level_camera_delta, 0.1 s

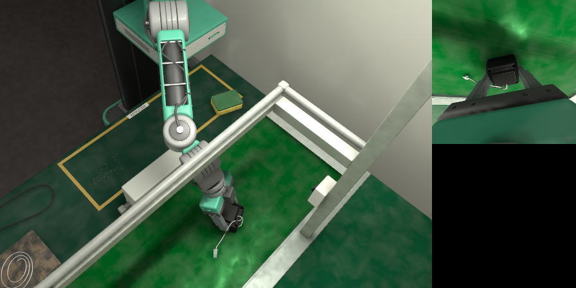R 89 976 380, 32 94 -11, 33 0 94, 72. Camera 1767, 5 85 53, 100 -6 0

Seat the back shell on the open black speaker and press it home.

R501496500500500500490
